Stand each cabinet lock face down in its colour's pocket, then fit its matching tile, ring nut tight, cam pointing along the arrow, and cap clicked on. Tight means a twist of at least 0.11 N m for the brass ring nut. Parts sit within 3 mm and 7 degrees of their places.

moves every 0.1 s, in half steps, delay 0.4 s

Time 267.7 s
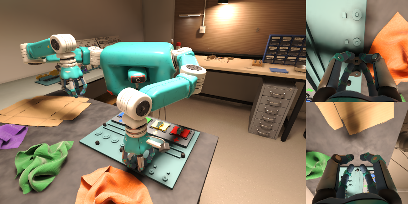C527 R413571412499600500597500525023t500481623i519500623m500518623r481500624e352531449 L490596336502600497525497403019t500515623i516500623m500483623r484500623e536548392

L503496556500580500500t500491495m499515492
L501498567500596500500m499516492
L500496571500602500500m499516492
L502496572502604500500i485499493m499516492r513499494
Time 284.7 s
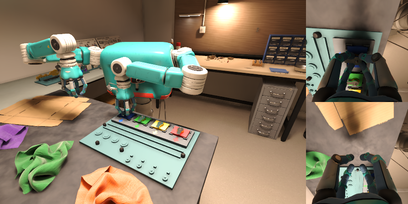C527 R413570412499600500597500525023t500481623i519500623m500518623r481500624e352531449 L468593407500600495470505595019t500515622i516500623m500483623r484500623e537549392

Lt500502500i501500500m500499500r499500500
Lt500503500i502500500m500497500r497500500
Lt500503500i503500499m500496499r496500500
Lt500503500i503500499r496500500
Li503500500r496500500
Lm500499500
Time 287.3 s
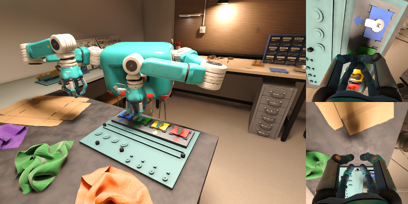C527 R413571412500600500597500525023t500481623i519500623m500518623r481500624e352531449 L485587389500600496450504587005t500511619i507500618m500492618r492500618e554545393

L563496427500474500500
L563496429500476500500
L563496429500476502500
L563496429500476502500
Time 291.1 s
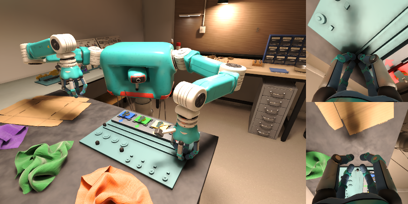C527 R413571412499600500597500525023t500481623i519500623m500518623r481500624e352531449 L526598346501600497414502551012t500512624i512500624m500487624r486500624e575549399

Lm500515492
Li488500493
hold
hold
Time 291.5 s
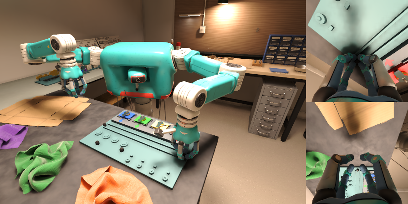C527 R413571412499600500597500525023t500481623i519500623m500518623r481500624e352531449 L526598346501600497414502551010t500511624i511500623m500488624r487500623e576549399

L502484502
L501468504
L500452510498494498500
L502446521500484498500
L505454548500462500500
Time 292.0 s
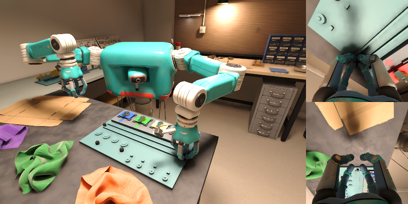C527 R413571412499600500597500525023t500481623i519500623m500518623r481500624e352531449 L526598346501600497414502551009t500511623i510500623m500488623r487500623e576549399

L508470575500440502500
L511486592500428502500
L510498596502424500500
L507504577502438500500
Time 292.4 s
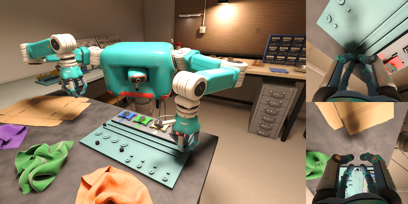C527 R413571412499600500597500525023t500481623i519500623m500518623r481500624e352531449 L526590348502600497411503546009t500511623i510500623m500488623r487500623e577545399

L504506552502456500500
L502502529500474500500i489500494m499514492
L501500515500488500500m499514492
Lm499514492
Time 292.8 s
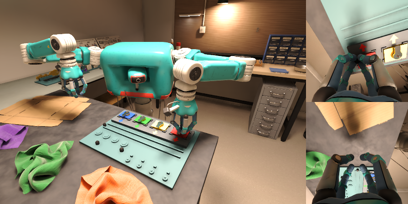C527 R413570412499600500597500525023t500481623i519500623m500518623r481500624e352531449 L528587366501600496400501497009t500511623i510500623m500488623r487500623e587543406

L502498502m498514493
Lm498514493
Lm498514493
Lm498515492
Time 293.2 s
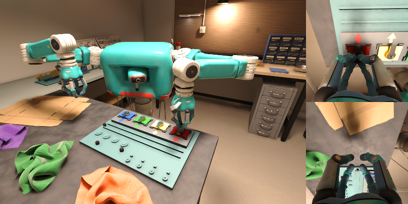C527 R413571412499600500597500525023t500481623i519500623m500518623r481500624e352531449 L528588374501600496403500475009t500511623i510500623m500488623r487500623e591543408

Lm498515492
Lm498515492
Lm498514492
L500498502m498514492
L496500501m498514492
L494502501m498514492
L496506499500498500500m498514493
L500506500m498514493
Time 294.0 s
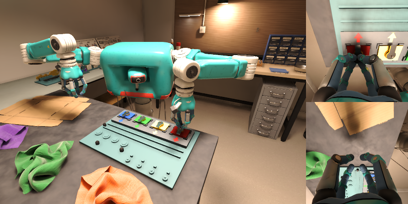C527 R413571412499600500597500525023t500481623i519500623m500518623r481500624e352531449 L528588374501600496403500475009t500511623i510500623m500488623r487500623e591543408

L502504502m498514493
L502502502m498515492
Lt499490495m498515492
Lt499490495m498515492
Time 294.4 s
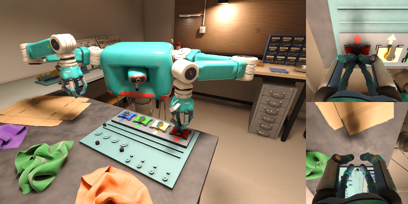C527 R413571412499600500597500525023t500481623i519500623m500518623r481500624e352531449 L527589374501600497403500475009t500511623i510500623m500488623r487500623e590543408

L500498500t499490495m497515492
Lt499490495m497514492
L500498502t499490495m497514492
Lt499490495m497515492
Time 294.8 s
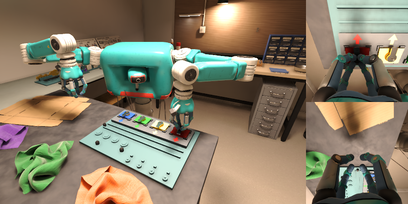C527 R413571412499600500597500525023t500481623i519500623m500518623r481500624e352531449 L527590374501600497403500474009t500511623i510500623m500488623r487500623e590544408

Lt499490495m497514493
Lt499490495m497514493
R502498500 Lt499492496i492500496m498511495r511500495
R509502498500506500500 Lt500498499i497500499m499504499r504500499
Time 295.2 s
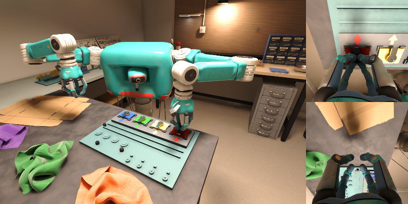C527 R413571412499600500597500525023t500481623i519500623m500518623r481500624e352531449 L527590374501600497403500474009t500511623i510500623m500488623r487500623e590544408

R518506493500512500500 L502494502t500501500i501500500m500499500r499500500
R532512484500522500500 Lt500502500i502500500m500498500r498500500
R544520474500532500500 L500494500t500503499i503500499m500497499r497500499
R557528468500542500500 L500494500t500504499i504500499m500496499r496500499
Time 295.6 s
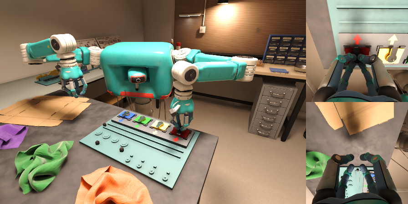C527 R413571412499600500597500524023t500481623i519500623m500518623r481500624e353531449 L527590374501600497403500474010t500511623i511500623m500488623r487500623e590544408

R568532464498550500500 L500494502t500507500i507500500m500494500r494500500
R572532463498552500500 L501486504502500500500t500505500m500495500r496500500
R568534462500550500500 L501480504t500496500i497500501m500505500r503500501
R562538465500544500500 L500482502t500495500i496500500m500505500r504500500
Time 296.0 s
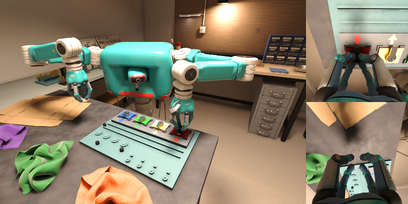C527 R421575407499600501600501505023t500481623i519500623m500518623r481500624e358533444 L527590374501600497403500474015t500514623i513500623m500485623r485500623e590544408

R552542472498538500500 L500488502t500495500i495500500
R538546481498528500500 L500492502t500495500i494500500m500506500r505500500
R525548489498518500500 Lt500495500m500505500r505500500
R513536494498510500500 Lt500495500i495500500m500506500r505500500
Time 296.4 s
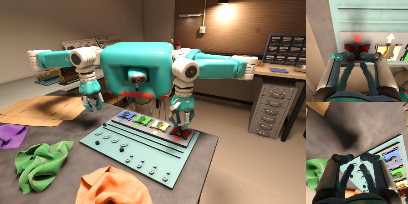C527 R436583399499600501595501467023t500481623i519500623m500518623r481500624e371536434 L527587374501600497403500474020t500517623i517500623m500483623r482500623e590543408

R507522497500504500500 Lt500495500i494500500m500506500r506500500
R502508500 L502500502t500495500i494500500m500506500r505500500
L502502502t500495500i494500500m500506500r505500500
L500506502t500495500i494500499m500505499r506500500
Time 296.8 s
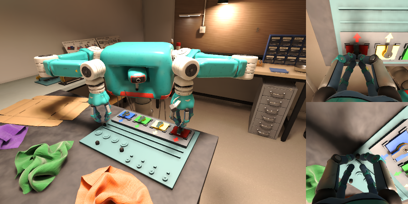C527 R444594395499600500587501450023t500481623i519500623m500518623r481500624e380541429 L527586374501600497403500474008t500510623i511500624m500489624r487500623e590542408

L500508502t500498499i495500498r504500499
L500510502t500494497i489500495m500510495r509500496
L502512502t500491495i486500492m500514494r512500493
L500516500
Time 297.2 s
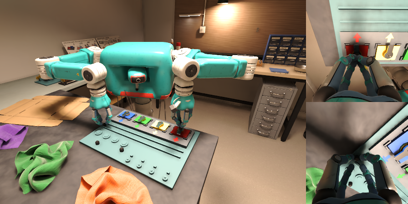C527 R444596395499600500586501449023t500481623i519500623m500518623r481500624e381543429 L527587374501600497403500474001t500507624i508500625m500493625r491500624e590543408

L500520500
L500522502
hold
L498524500
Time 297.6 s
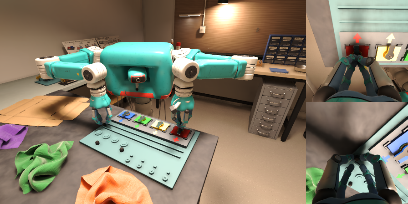C527 R444596395499600500586501449023t500481623i519500623m500518623r481500624e381543429 L528588374501600497403500474000t500506624i507500625m500494625r492500624e590543408

L498522500
L500510502
L500496502
L500490502
L500486502t500491495i486500492m500513491r512500493
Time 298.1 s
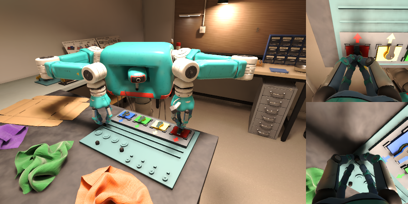C527 R444596395499600500586501449023t500481623i519500623m500518623r481500624e381543429 L528588374501600496403500474000t500506624i507500625m500494625r492500624e590543408

L500488502t500490494i484500491m500514490r513500492
Lt500489494i483500490m500516490r514500492
Lt500489493i482500489m500517489r515500491
hold
